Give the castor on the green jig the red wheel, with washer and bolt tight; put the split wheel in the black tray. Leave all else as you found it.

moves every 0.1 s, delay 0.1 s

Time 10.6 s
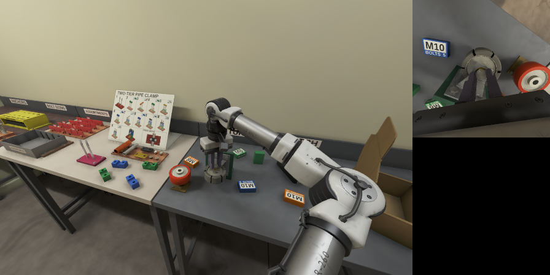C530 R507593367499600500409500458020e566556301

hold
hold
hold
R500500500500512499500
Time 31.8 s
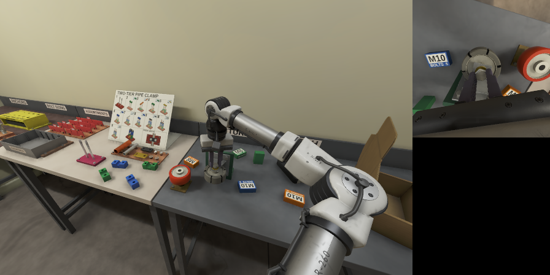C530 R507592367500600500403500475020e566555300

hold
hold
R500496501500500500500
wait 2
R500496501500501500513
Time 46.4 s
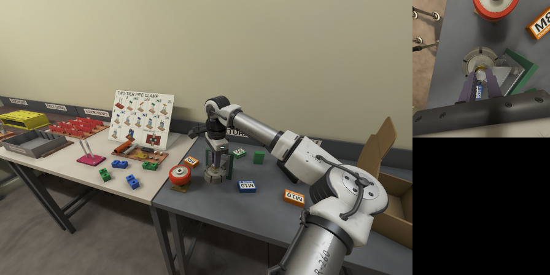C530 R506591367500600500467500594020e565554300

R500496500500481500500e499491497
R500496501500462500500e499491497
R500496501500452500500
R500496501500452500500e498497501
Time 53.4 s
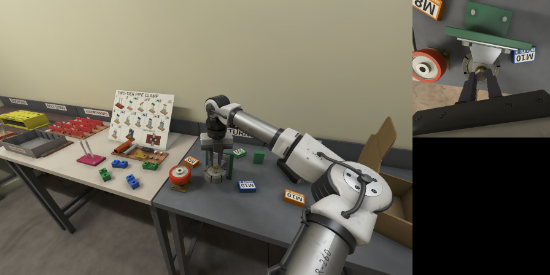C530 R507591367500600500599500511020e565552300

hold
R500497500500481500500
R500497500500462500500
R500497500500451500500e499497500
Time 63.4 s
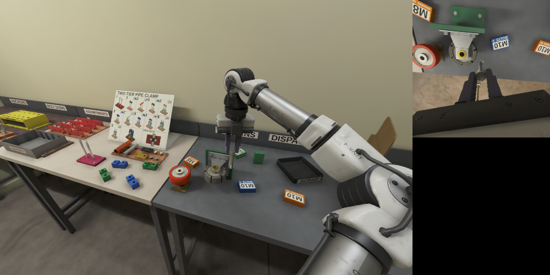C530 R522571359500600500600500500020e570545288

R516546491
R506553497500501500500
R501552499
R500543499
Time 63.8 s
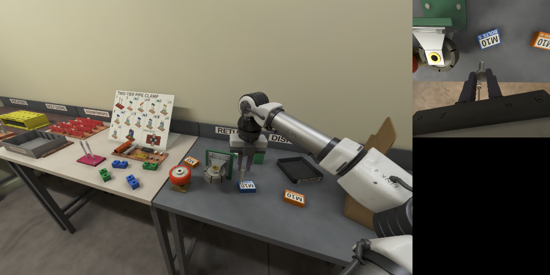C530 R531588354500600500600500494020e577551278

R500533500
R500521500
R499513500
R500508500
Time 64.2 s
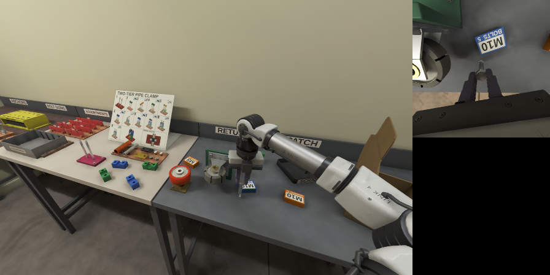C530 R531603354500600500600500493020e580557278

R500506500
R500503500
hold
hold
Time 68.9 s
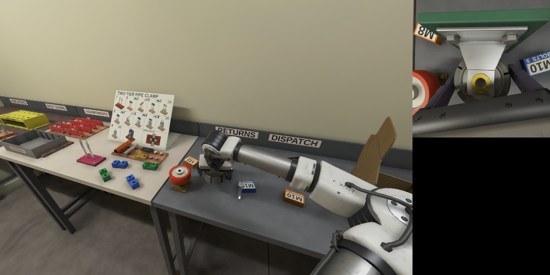C530 R506606369503591542600500493104e575556287

R500500500500500500494
hold
R500500500500500500494
R500500500
R500500500500500500494
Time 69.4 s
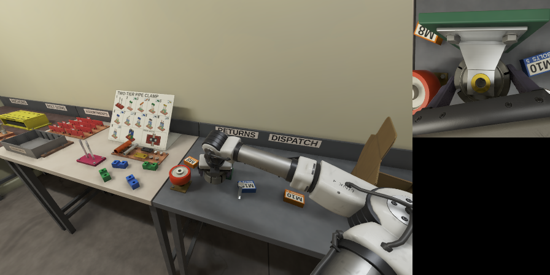C530 R506606369503591542600500493098e575556287

hold
R500500500500500500494
hold
R500500500500500500494
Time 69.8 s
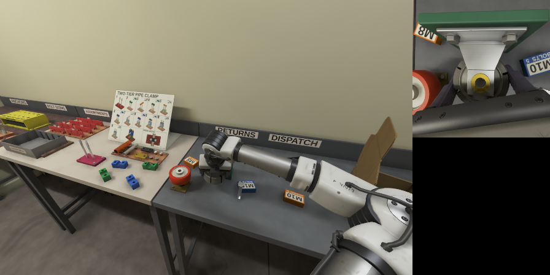C530 R506606369503591542600500493089e575556287

hold
R500500500500500500494
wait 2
R498500495
R497499489
R495499482
R493499478
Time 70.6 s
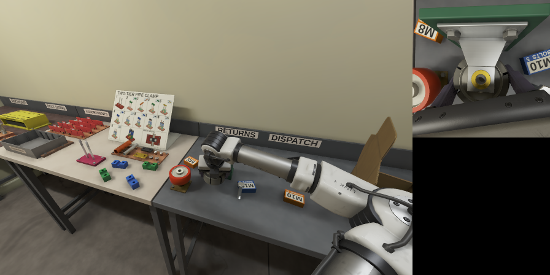C530 R506606367503591542600500493089e576555286

R491499473
R490498470
R490489467
R492479468
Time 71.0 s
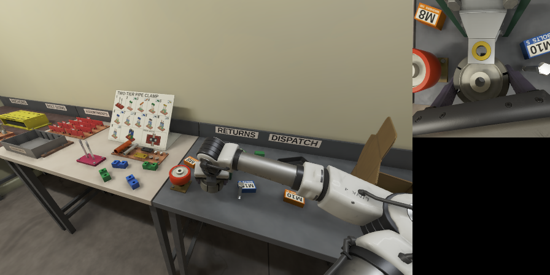C530 R503606357503591542600500493089e577554282

R504469481500502500500
R519466498500504500500
R537475512500506501500
R548490517500508500500
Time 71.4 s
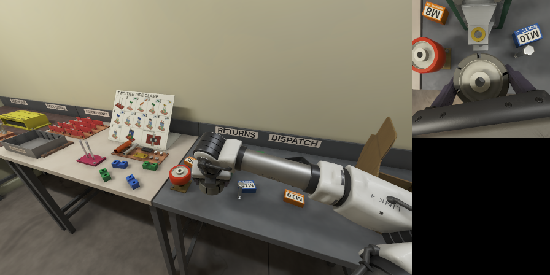C530 R504595349504591542600500491089e578549275

R553499519500509500500
R553500519500509500500e509513484
R554500519500508500500e507512486
R554500519500508499500
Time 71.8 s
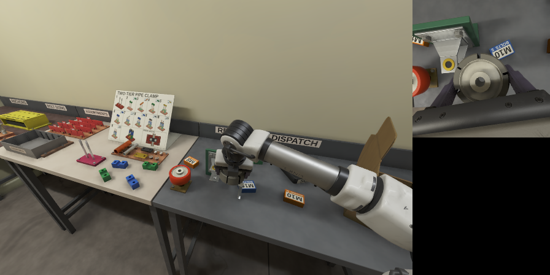C530 R524593356508591541598500480089e582553267

R553499519500508499500
R553499519500509500500
R553500519500509500500
R553500519501509499500
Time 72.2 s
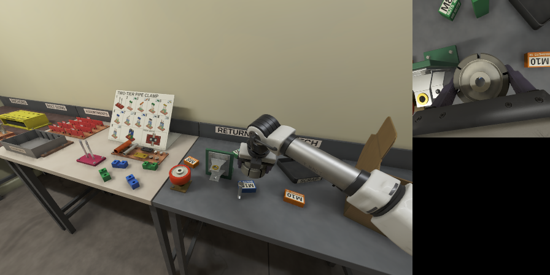C530 R545592364513591539595500469089e584555264

R553500518501508499500
R553499518501508500500
R553500519500509500500
R553499519500509499500
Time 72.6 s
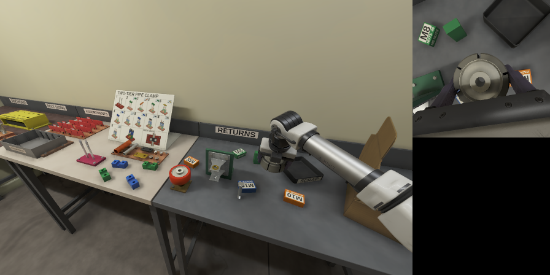C530 R567593372517591538591500458089e584557264

R552500519500509499500
R552499518500508500500
R548500518500508500500
R543499516501507499500
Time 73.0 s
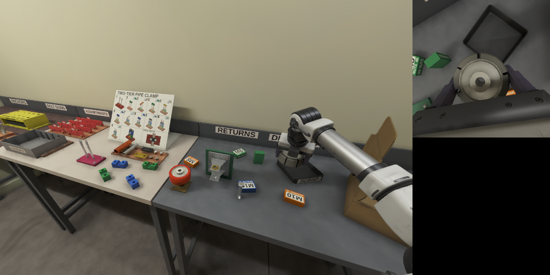C530 R588593379522591535585500447089e583558269

R532499512501505499500
R522499508501504499500
R511499505
hold
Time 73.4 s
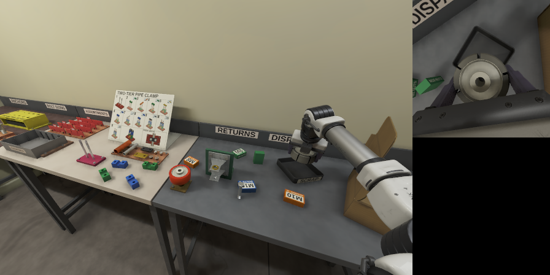C530 R603593384525591534580500440089e581558275

hold
hold
hold
R502506504
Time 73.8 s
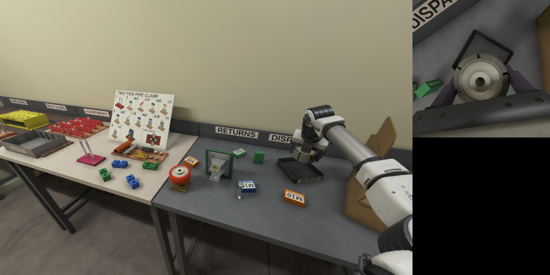C530 R603592385526590534580500440089e581558276

R506514508
R510525514
R514531517
R513535518
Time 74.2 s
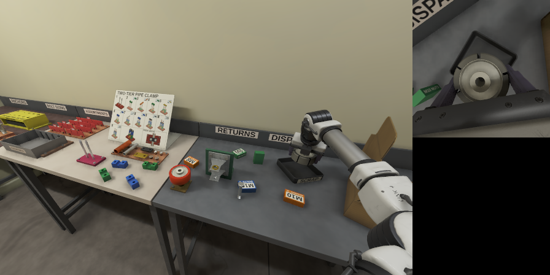C530 R606599389525591534580500440089e580561279

R512534515500500500500
R507532509
R503528504
R501521500
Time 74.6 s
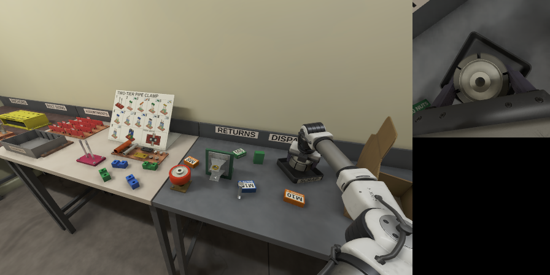C530 R610613394525591534580500440089e579568285

R500514499
R500509500
R500507500
hold
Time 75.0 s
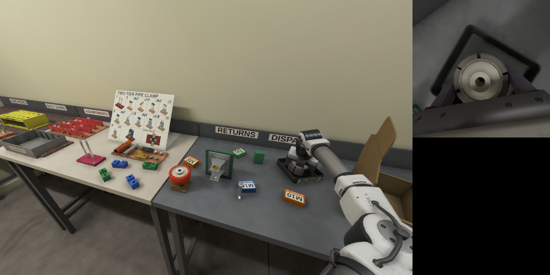C530 R611619394525591534580500440089e579572285

hold
R500501500
R500501500500500500510
R500500500
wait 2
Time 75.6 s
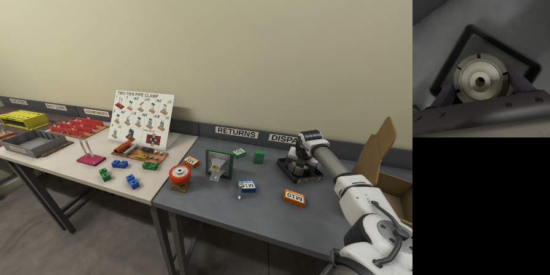C530 R611619394526591534580500440092e579572285

hold
hold
R500491500
R500480500
R500464500
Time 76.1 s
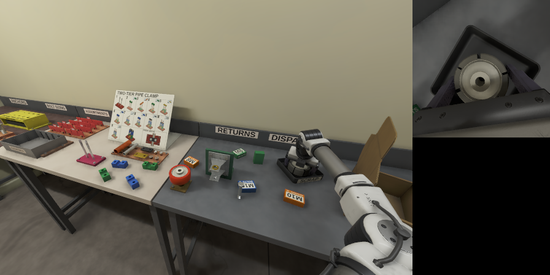C530 R611617394526591534580500440099e579572285

R499454500
R495446500500499500500
R490445498500498500511
R480447497500496500500
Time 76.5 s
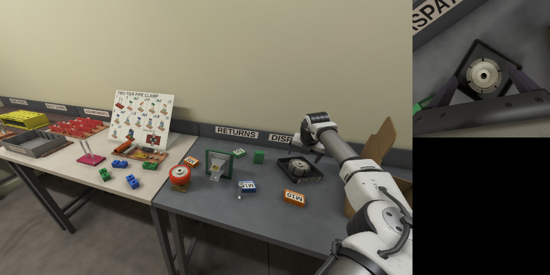C530 R609598394525591534580500441099e577563286

R470453495500495500500
R459463494499493500500
R451473492500491500500
R446485491500490500500e504493489
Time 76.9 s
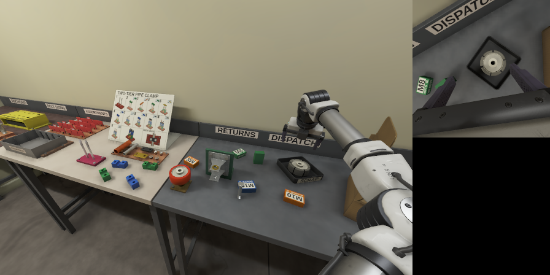C530 R596581392523591536585500447110e576553284

R443492490500490501500e505498489
R441498490499490501500
R441500490500490501500
R441501490500489500500
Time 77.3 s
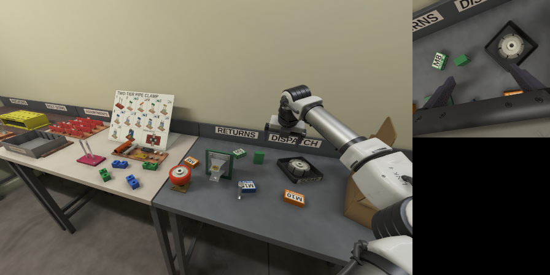C530 R573578388517591539591500460110e577551279

R442501490500489500500
R441500490499489501500
R441500490499490501500
R441500490500490501500
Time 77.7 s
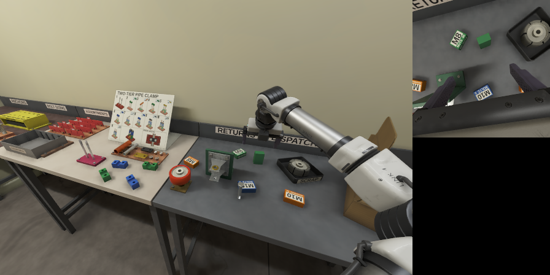C530 R549578383511591541596500474110e577550278

R441500490500490500500
R441500491500489500500
R442500490500489500500
R442500490500489501500
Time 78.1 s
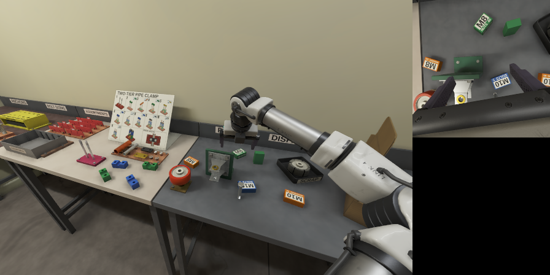C530 R526578379506591542599499488110e575548282

R442500490500490501500
R441500490500490501500e485497522
R441500490500489500500e483497524
R441500490499489500500e481498526
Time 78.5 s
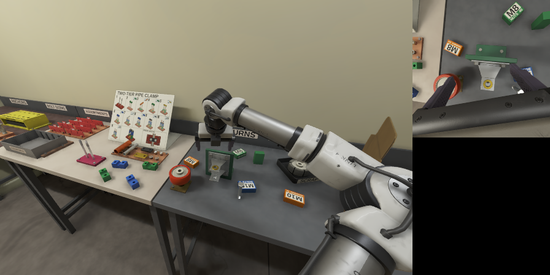C530 R502578375499590543600500502110e570546289

R441501490499490500500e479507532
R443507490500490500500e478513533
R447515490500490500500
R462527493500493500500
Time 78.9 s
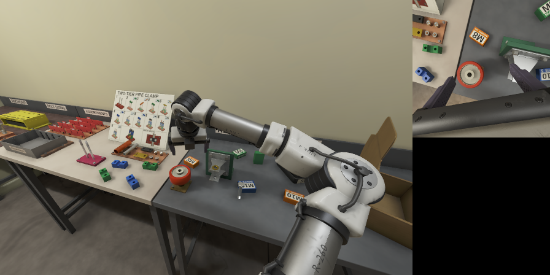C530 R479580371494591542599499516110e561547302

R477536495500496501500
R491535498
R497526500
R500513500
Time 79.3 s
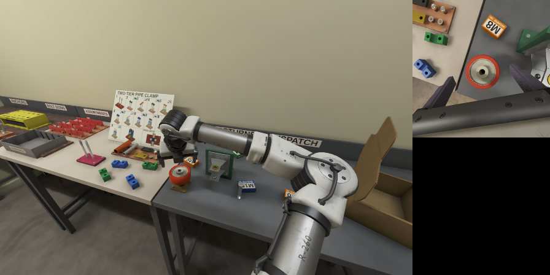C530 R470592369491591541598500522110e558552307

hold
R501500500
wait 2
R499509503
R499518505
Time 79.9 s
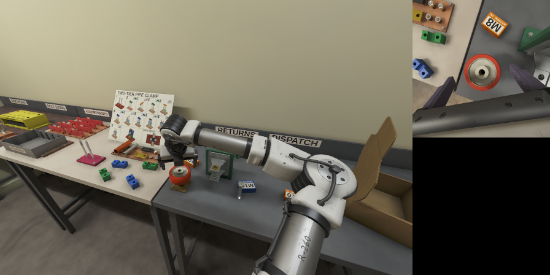C530 R470594369491591541598500522110e558553308

R498529505
R499532504
R499529503
R499522502
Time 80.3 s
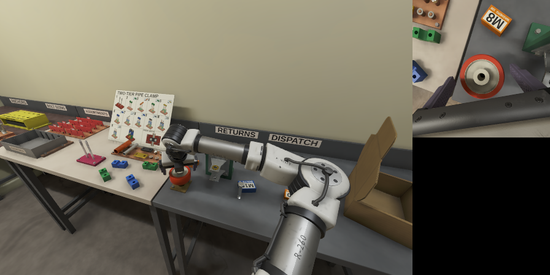C530 R470604371491591541598500521110e558558309

R499512501
hold
hold
R500500499500500500494
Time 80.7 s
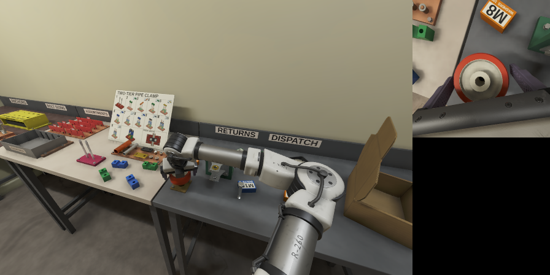C530 R470610372491591541598500522110e558561310

hold
R500500500500500500494
hold
hold
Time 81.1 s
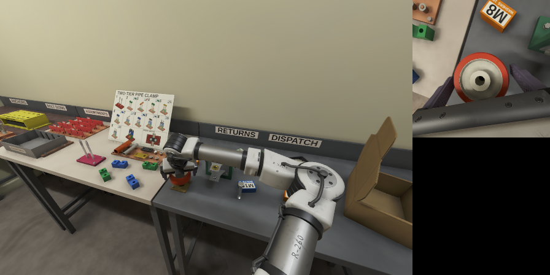C530 R470610372491591541598500522104e558561310

R500500500500500500494
hold
R500500500500500500494
hold
R500500500500500500494
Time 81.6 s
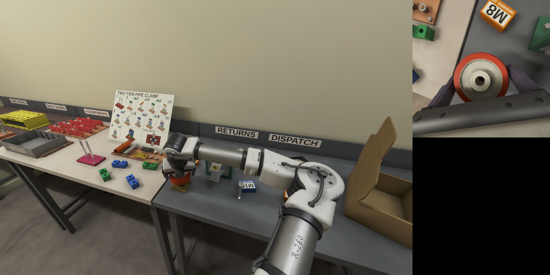C530 R470610372491591541598500522098e558561310

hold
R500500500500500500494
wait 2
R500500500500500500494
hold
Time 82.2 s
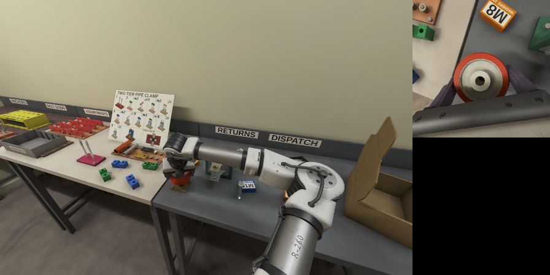C530 R470610372491591541598500522089e558561310

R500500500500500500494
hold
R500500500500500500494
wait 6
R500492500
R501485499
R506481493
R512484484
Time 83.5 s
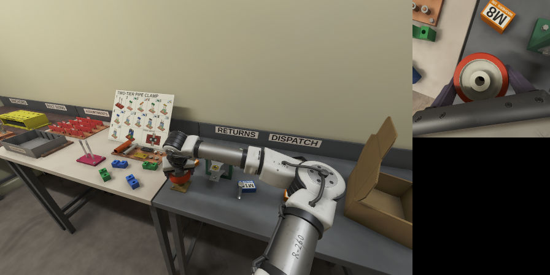C530 R470607371491591541598500522089e558559310

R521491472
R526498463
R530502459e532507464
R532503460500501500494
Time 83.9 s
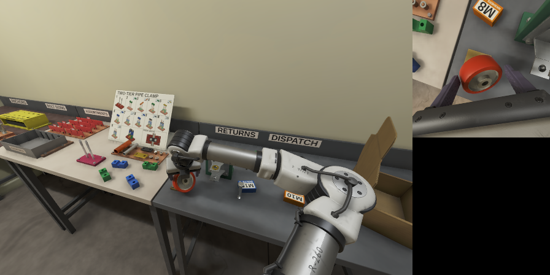C530 R477603362491590542598500522086e566557301

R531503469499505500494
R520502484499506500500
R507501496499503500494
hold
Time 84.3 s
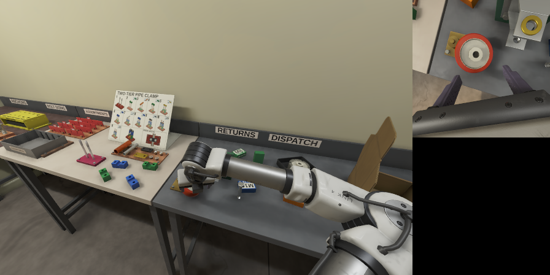C530 R488604350493590542599500517083e575560288

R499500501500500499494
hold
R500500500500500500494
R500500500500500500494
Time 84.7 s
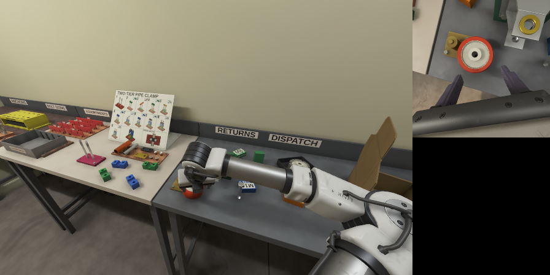C530 R488604350494591542599500516071e575559288

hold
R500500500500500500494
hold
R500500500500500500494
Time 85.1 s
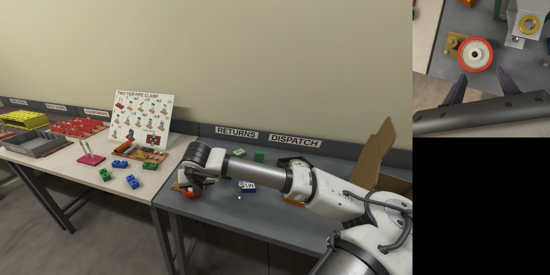C530 R488604350493591542599500516059e575559288

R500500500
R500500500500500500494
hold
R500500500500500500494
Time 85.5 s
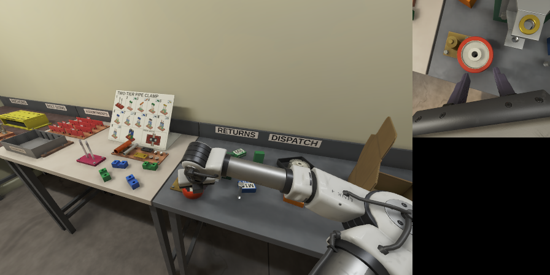C530 R488604350493591542599500516047e575559288

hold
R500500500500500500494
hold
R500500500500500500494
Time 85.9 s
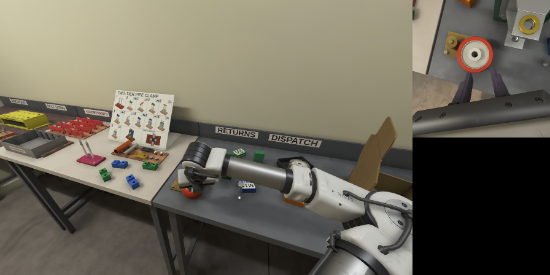C530 R488604350493591542599500516035e575559288

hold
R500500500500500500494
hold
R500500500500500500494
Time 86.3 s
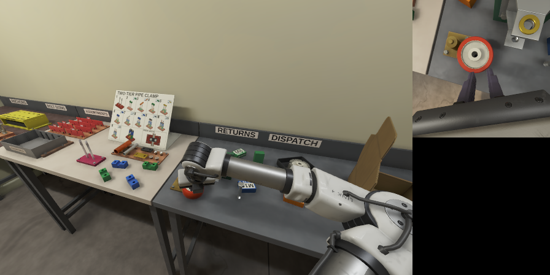C530 R488604350493591542599500516023e575559288

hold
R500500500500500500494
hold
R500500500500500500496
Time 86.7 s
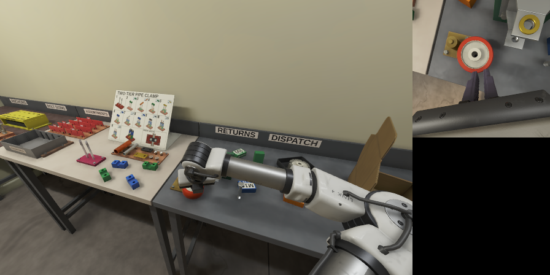C530 R488604350493591542599500516011e575559288

hold
R499501501500500500540
R497503503500501501540
R495505506501503502540
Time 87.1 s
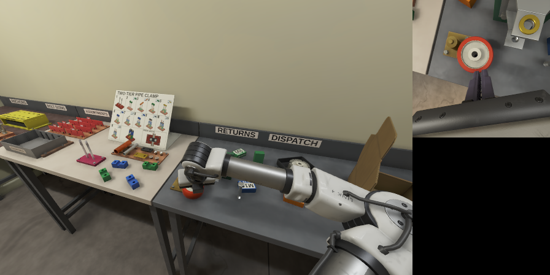C530 R488605350493591542599500516004e575559288

R495506507501504502540
R495506508501504502540
R495506507501504502540
R495505506501504502540
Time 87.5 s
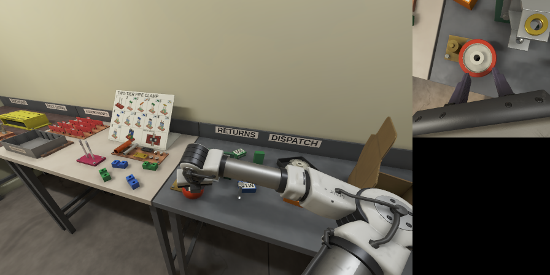C530 R486607352493590543599502512044e574560291

R497503504501502501540
R499501502501501501535
R500500500
R500500499500500500500
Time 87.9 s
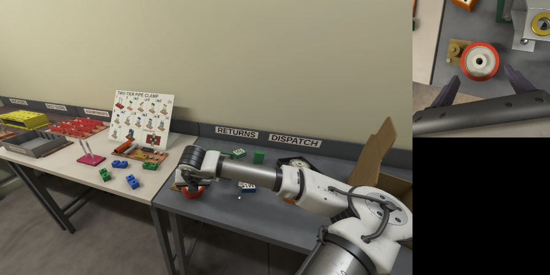C530 R485608354493589544600504508097e573561292

R500500500
hold
hold
R499504504
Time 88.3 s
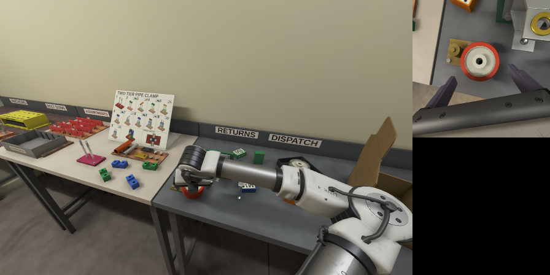C530 R485608354493589544600504508103e573561292

R499511510
R498518515
R498521518
R498520516
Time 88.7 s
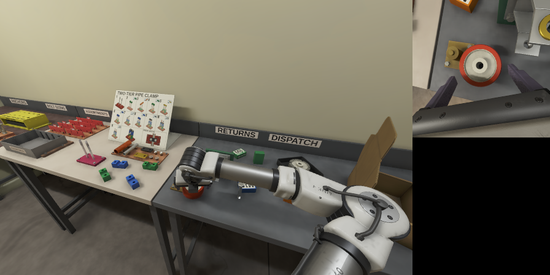C530 R485612357493589544600504508103e572563294

R498517512
R499512506
hold
hold
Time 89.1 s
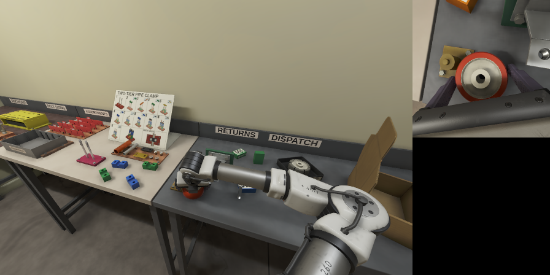C530 R484619362493589544600504508103e571567298

R500499500500500499493
hold
R500500500500500500500
hold
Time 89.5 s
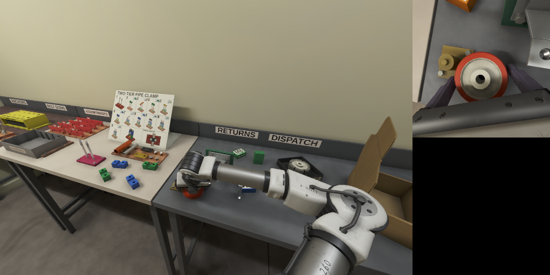C530 R484619362493589544600503508103e570566298

hold
R500500500500500500493
hold
R500500500500500500493
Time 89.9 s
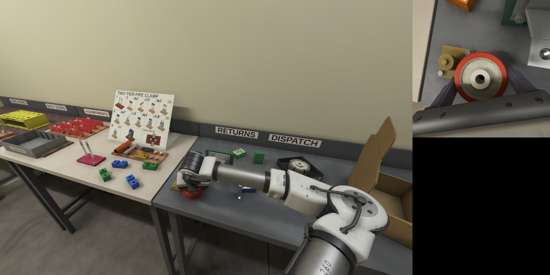C530 R484619362493589544600504508089e571567298

hold
R500500500500500500493
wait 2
R501493496
R501485490
